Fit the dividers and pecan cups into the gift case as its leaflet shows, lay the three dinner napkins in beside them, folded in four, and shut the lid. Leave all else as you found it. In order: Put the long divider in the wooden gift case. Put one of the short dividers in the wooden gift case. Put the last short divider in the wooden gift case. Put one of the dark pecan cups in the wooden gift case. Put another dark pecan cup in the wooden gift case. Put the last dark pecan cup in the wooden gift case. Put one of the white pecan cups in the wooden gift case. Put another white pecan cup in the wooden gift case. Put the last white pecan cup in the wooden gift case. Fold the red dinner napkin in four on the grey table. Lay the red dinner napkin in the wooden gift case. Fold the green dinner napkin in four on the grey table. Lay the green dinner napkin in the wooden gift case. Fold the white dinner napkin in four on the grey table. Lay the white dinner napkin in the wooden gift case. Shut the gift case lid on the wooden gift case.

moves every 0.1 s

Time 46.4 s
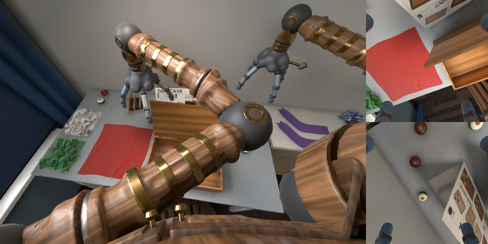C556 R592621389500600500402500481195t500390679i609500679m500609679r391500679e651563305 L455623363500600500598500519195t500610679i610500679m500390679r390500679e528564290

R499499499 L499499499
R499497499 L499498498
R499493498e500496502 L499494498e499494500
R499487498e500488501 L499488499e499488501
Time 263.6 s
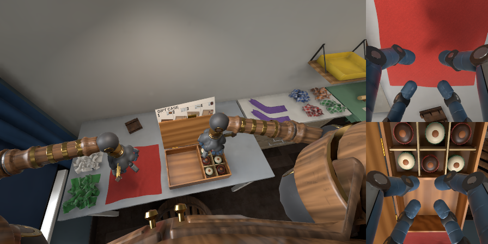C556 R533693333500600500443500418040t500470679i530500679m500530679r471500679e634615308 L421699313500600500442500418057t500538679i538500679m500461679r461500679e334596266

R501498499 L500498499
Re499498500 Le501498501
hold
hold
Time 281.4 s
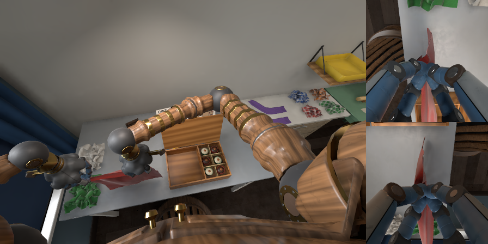C556 R449668300500600500443500418002t500489680i508499679m500511679r486501680e537608354 L385667289500600500418500557000t500508680i511500679m501488680r489500680e326571207

R502486499 L500486499
R502491499 L500490499
R502495500 L500494499
R502497500 L500497499
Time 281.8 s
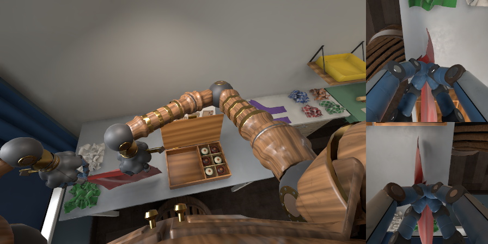C556 R449663300500600500443500418002t500489680i508499679m500511679r486501680e536605356 L385663289500600500418500557000t500508680i511500679m501488680r489500680e326568206

L500499499
hold
hold
hold
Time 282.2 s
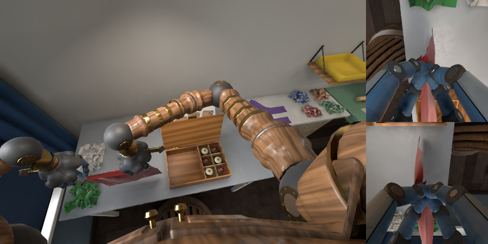C556 R449662300500600500443500418002t500489680i508499679m500511679r486501680e536605356 L385662289500600500418500557000t500508680i511500679m501488680r489500680e326568206

hold
hold
hold
hold
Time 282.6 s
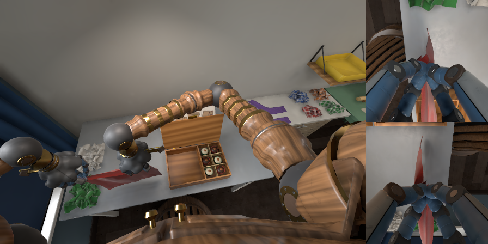C556 R449662300500600500443500418002t500489680i508499679m500511679r486501680e536605356 L385662289500600500418500557000t500508680i511500679m501488680r489500680e326568206

hold
hold
hold
hold
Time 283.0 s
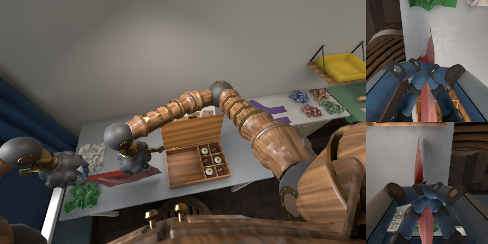C556 R449662300500600500443500418002t500489680i508499679m500511679r486501680e536605356 L385662289500600500418500557000t500508680i511500679m501488680r489500680e326568206

hold
R502502499 L500501499
R501503498 L500502498
R501505497 L499505497
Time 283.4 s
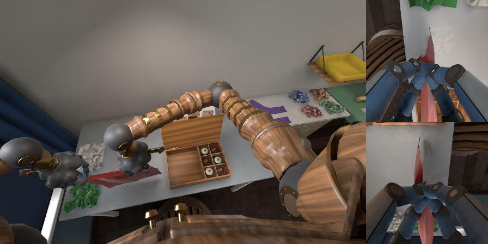C556 R448663300500600500443500418002t500489680i508499679m500511679r486501680e535605356 L385663288500600500418500557000t500508680i511500679m501488680r489500680e326568206

R500508497 L498507496
R500510497 L498510497
R500512498 L498512498
R500514503 L498513502
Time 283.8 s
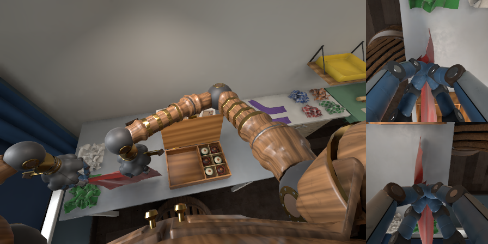C556 R448668299500600500443500418002t500489680i508499679m500511679r486501680e535607355 L384668288500600500418500557000t500508680i511500679m501488680r489500680e326570205

R500515507 L498513506
R500514509 L498514509
R500514510 L498514511
R500513511 L498513511
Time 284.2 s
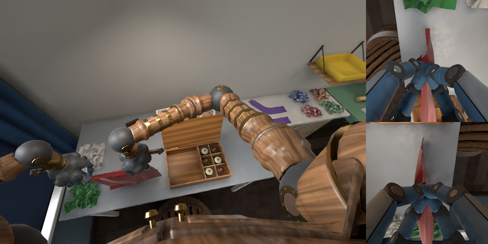C556 R447674304500600500443500418002t500489680i508499679m500511679r486501680e537609354 L383674292501600500418501557000t500508680i511500679m501488680r489500680e326575209

R500513512 L498512511
R500512512 L498512512
R500512513 L498511512
R500512513 L498511512
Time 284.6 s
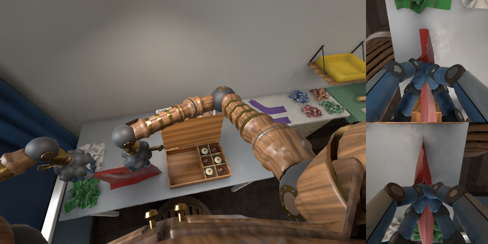C556 R446679309500600500443500418002t500489680i508499679m500511679r486501680e539610354 L382679298501600500418501557000t500508680i511500679m501488680r489500680e326579214

R500513512 L498512512
R500512512e502498501 L498512512
R500512513e502498501 L498512512
R500512512 L498511512
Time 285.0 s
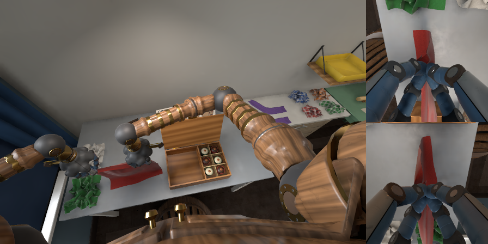C556 R445684314500600500443500418002t500489680i508499679m500511679r486501680e541610354 L381684303501600500418501557000t500508680i511500679m501488680r489500680e326583220

R500513512 L498511512
R500512512 L498511512
R500512513 L497512513
R500512513 L497512513
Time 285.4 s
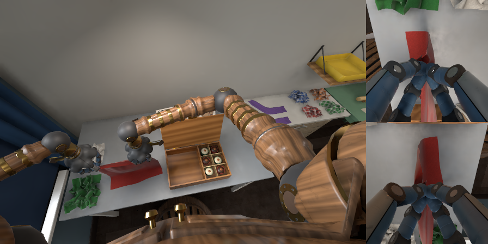C556 R444689320500600500443500418002t500489680i508499679m500511679r486501680e542611353 L380689308501600500418501557000t500508680i511500679m501488680r489500680e326586225

R500512513 L498511512
R500512513 L498511512
R500512513 L498512512
R500512513 L498512512
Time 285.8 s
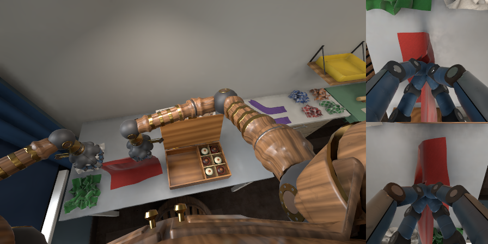C556 R442695326500600500443500418002t500489680i508499679m500511679r486501680e543613353 L379695315500600500418501557000t500508680i511500679m501488680r489500680e327590230

R500512513 L497511512
R500512513 L498511512
R500512513 L498512512
R500512513 L497512512
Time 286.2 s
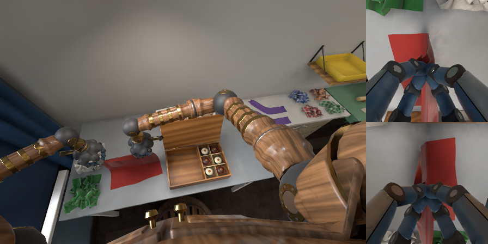C556 R441700332500600500443500418002t500489680i508499679m500511679r486501680e543614352 L377700321501600500418501557000t500508680i511500679m501488680r489500680e328593235

R500512512 L498511512
R501512512 L498511512
R501513513e497500500 L497511512
R500513513 L498511512
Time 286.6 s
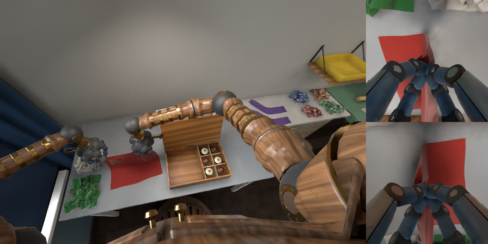C556 R440705338500600500443500418002t500489680i508499679m500511679r486501680e542614352 L376705326501600500418501557000t500508680i511500679m501488680r489500680e329597240

R500512513 L498512512
R500511511 L498511512
R501510510 L498509510
R501508509 L498508507
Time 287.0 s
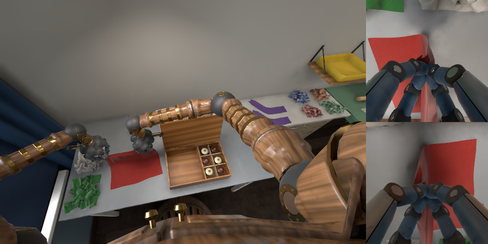C556 R440710343500600499443500418002t500489680i508500679m500511679r486501680e541615351 L375710331501600500418501557000t500508680i511500679m501488680r489500680e331600245

R501506507 L499506506
R502505504 L499504504
R502503502
L500501500
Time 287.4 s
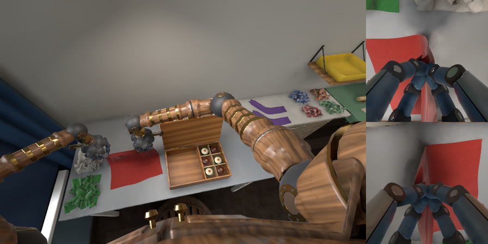C556 R439712345500600500443500418002t500489680i508500679m500511679r486501680e540616350 L375711333500600500418500557000t500508680i511500679m501488680r489500680e331601247

hold
hold
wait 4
R503502499 L500501497
R504503499500499500500 L501501496
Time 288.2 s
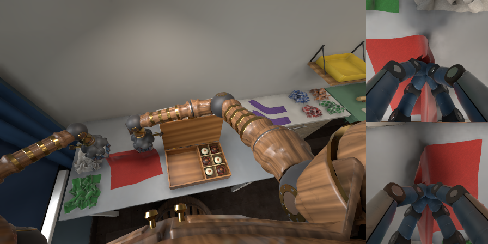C556 R439712345500600500443500418002t500489680i508500679m500511679r486501680e540616350 L375712333500600500418500557000t500508680i511500679m501488680r489500680e331601247

R505504498500498500500 L502502495500499500500
R505505497500498499500 L503504493500498500500
R506507496500497499500 L505505491500497501500
R507508494501496500500 L505506489500497501500
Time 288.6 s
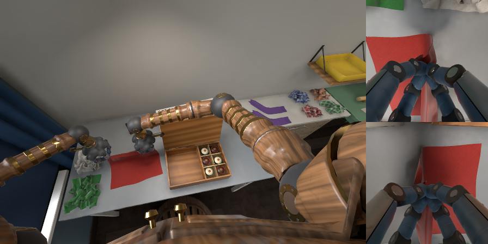C556 R441714343500600500447500415002t500489680i508500679m500511679r486501680e541617350 L377713330500600500416500554000t500508680i511500679m501488680r489500680e332602245

R508510493501495500500 L506507488500497500500
R509511493500495500500 L507507487500496500500
R508510492 L507508486500496501500
R507509491500499500500 L506508487500496501500
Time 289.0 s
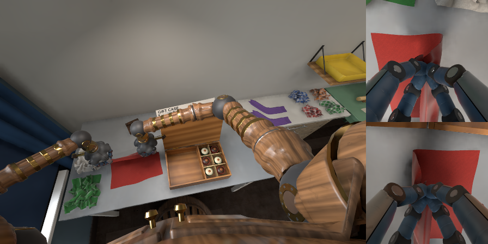C556 R443718341500600500451500413002t500489680i508500679m500511679r487502680e543619349 L379716326500600500413500550000t500508680i511500679m501488680r489500680e333605241

R507509490 L506508487
R506509490e499503498 L506509486500499500500
R506509489 L505509486
R505509489 L504509486
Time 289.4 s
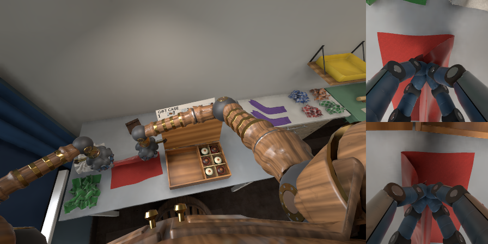C556 R444722336500600500452500412002t500489680i508500679m500511679r487502680e543620348 L382721320500600500412500548000t500508680i511500679m501488680r489500680e333608238

R505509489 L504508486
R505509489 L504508486
R506509489 L505508486
R506508489 L505508487
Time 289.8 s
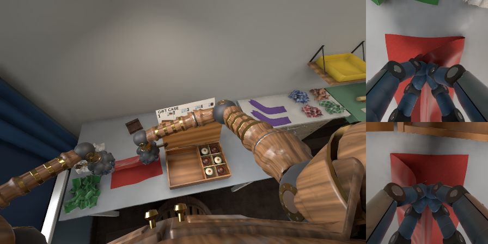C556 R446726331500600500452500412002t500489680i508500679m500511679r487502680e544623346 L383725314500600500412500548000t500508680i511500679m501488680r489500680e334610234

R505508490 L504509487
R505509490 L504509488
R505510490 L504509488
R505510490 L504510488
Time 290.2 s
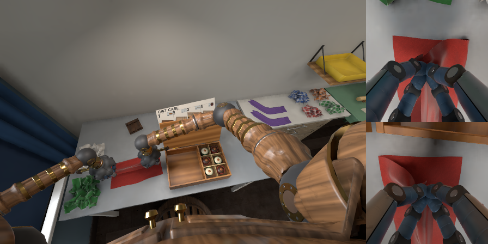C556 R447730327500600500452500412002t500489680i508500679m500511679r487502680e544626345 L385729309500600500412500548000t500508680i511500679m501488680r489500680e335612231

R505510490 L504511488e504507493
R505510490 L503511489e504507493
R504509491 L503509490e503506495
R504508492 L503508490
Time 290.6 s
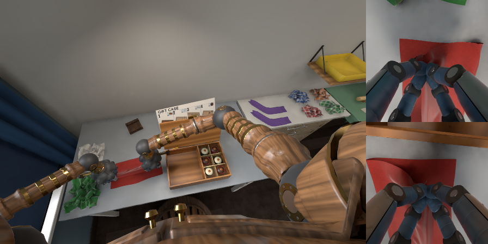C556 R448734323500600500452500412002t500489680i508500679m500511679r487502680e544629343 L386734305500600500412500548000t500508680i511500679m501488680r489500680e336614227

R504507493 L503507492
R503505495 L502505494
R503504497 L502503495
R503502497 L502501497
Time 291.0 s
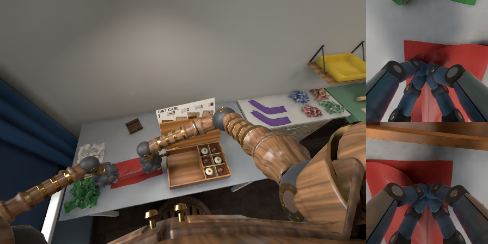C556 R449737322500600500452500412002t500489680i508500679m500511679r487502680e544630342 L387736302500600500412500548000t500508680i511500679m501488680r489500680e337616226

R502501498 L501500498
hold
hold
hold
R502501499 L501500500
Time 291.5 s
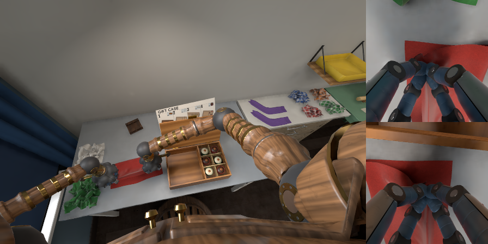C556 R449737322500600500452500412002t500489680i508500679m500511679r487502680e544630342 L387737302500600500412500548000t500508680i511500679m501488680r489500680e337616226

R502502499 L501501500
R502504500 L500503500
R502506500 L500504500
R502507500 L500506500
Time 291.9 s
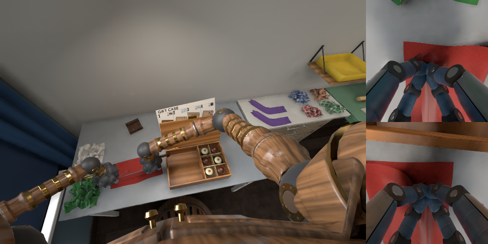C556 R449739322500600500452500412002t500489680i508500679m500511679r487502680e544631341 L387739303500600500412500548000t500508680i511500679m501488680r489500680e338617226

R502508500 L500507500
R501508501 L500508500
R501508501e495500499 L500508501
R501508501 L500507501
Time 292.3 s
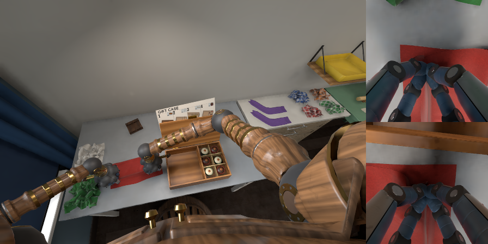C556 R449742322500600500452500412002t500489680i508500679m500511679r487502680e543632340 L386742303500600500412500548000t500508680i511500679m501488680r489500680e339619227

R502507502 L500505501
R502505501 L500503500
R502504501 L500503500
Lt500477485
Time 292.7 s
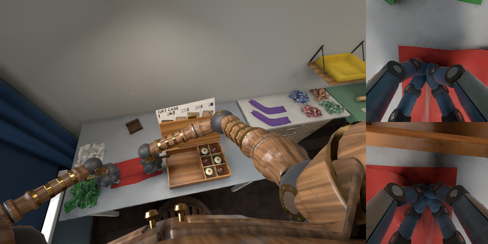C556 R448744323500600500452500412002t500489680i508500679m500511679r487501680e542633340 L386744304500600500412500548000t500508680i511500679m501488680r489500680e339619228

hold
hold
R502502500t500518488i474500482m500475482r528499481 L500503498t500481487i474500482m499529480r529500479
R503502499t500502494i494500492m500493492r509499491 L500503497t500499495i493500493m499509491r509500491
R504502498t500483498i518500499m500518500r487498497 L499502497t500519499i517500500m499486498r485500498
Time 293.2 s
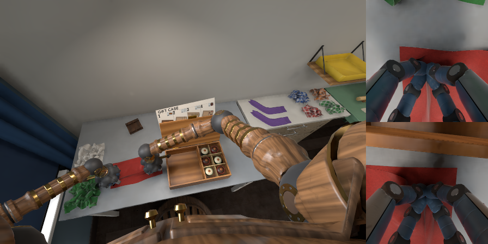C556 R449744322500600500452500412005t500487677i509499677m501512677r486501678e543632340 L386745303500600500412500548003t500510678i512501677m501487679r488500679e339620228

Rt500477501i528501503m500524502r479499500 L499500497t500526499i524499501m499478499r474500501
R503500498t500479502i525501503m499525502r477500502 L500499497t500525503i523499502m499475501r475500500
R503499497t500490501i513500501m500512501r487500502 L501499497t500511500i512500501m500486501r486500500
R503500497t500497500i506500500 L501499496t500502500m500495501r497500500
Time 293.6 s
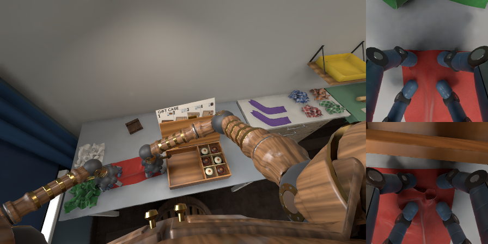C556 R450745322500600500452500413051t500465679i533500679m500535679r465500679e544633339 L386745302500600500412500548051t500535679i534500678m500465678r465500678e339619227

R503500498i502500500 Lm500500501
R503500498t500501500m500499500 L501499497
R502500497 L500499497m500501500
R502500497r501500500 L500499497
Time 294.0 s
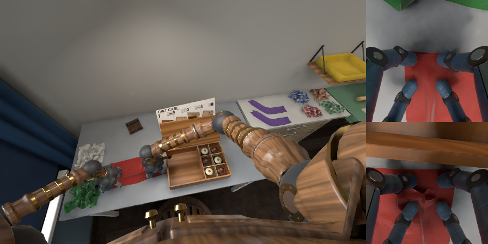C556 R450745321500600500452500413050t500465679i535500679m500535679r465500679e544633339 L386745301500600500412500548050t500535679i535500679m500465679r465500679e339619226

R503500497 L501500497
R503500497 L501500497
R503500497 L501499497
R503500498 L501499497
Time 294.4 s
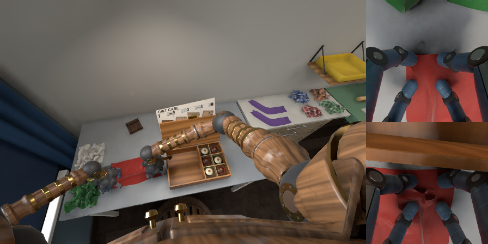C556 R451745320500600500452500412049t500465679i535500679m500535679r466500679e545633339 L386745300500600500412500548050t500535679i535500679m500465679r465500679e339619225

R503500498 L501500497
R502500498r499500500
R502500498 L501499498
hold
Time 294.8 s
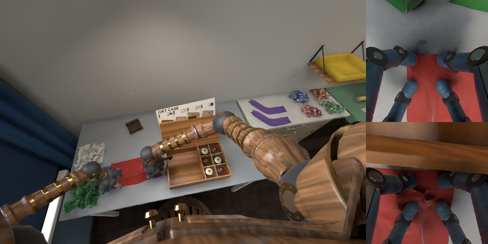C556 R452745319500600500452500412049t500466679i535500679m500535679r465500679e545633339 L385745299500600500412500548050t500534679i535500678m500465679r465500679e339619225

hold
hold
R501499499 L501497499
R501497499t500499501r500500501 L501494499e500500498
R501494500 L501490499
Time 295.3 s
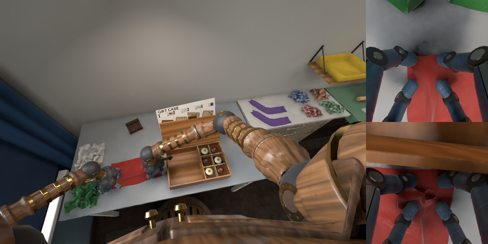C556 R452744319500600500452500412050t500465679i535500679m500535679r465500679e545633339 L386743299500600500412500548050t500534679i535500678m500465679r465500679e339618224

R501491500 L501486499
R501490499t500501499r501500499 L501482500
R501489499 L500480500
R501488500 L498479501
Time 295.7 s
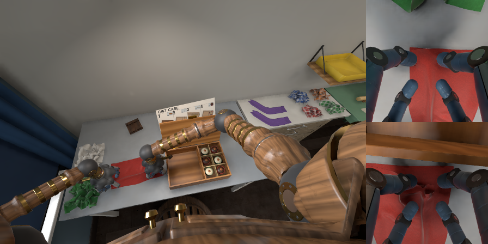C556 R452740319500600500452500413049t500466679i535500679m500535679r466500679e546632341 L385735299500600500412500548050t500534679i535500678m500465679r465500679e336614223

R500488499 L497480503
R499488499 L496481504
R498488498 L495481505
R497489498 L494481504e495489502
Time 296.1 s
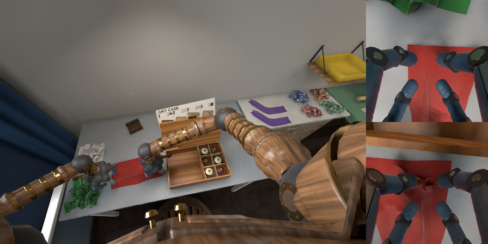C556 R451735319500600500452500412049t500466678i535500679m500535679r466500678e546630342 L383727301500600500412500548050t500534679i535500678m500465679r465500679e334609223

R497489498 L494481504e496491500
R497488498 L495481504
R497489498 L495481505
R498490499 L496483505
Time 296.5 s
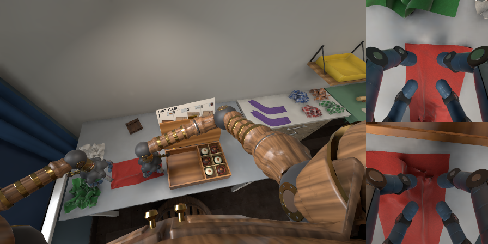C556 R449730319500600500452500412049t500466678i535500679m500535679r466500678e545629343 L380719304500600500412500548050t500534679i535500678m500465679r465500679e332604223

R499491499 L496486503
R499494499 L497489502
R499496499 L499493501
hold
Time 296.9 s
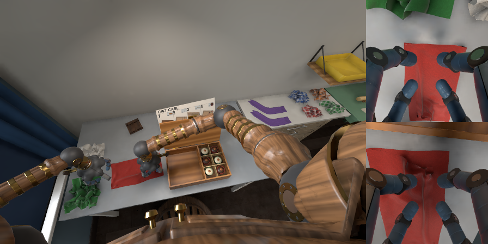C556 R448728319500600500452500413049t500466678i535500679m500535679r466500678e545628344 L379715305500600500412500548050t500534679i535500678m500465679r465500679e330601223

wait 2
R501500499t500494500i506500500m500506500r493500500
Rt500488500i511500500m500512500r488500500
R499501500t500484500i516500500m500516500r484500500
R498502502t500483500i518500500m500518500r482500500e494497501
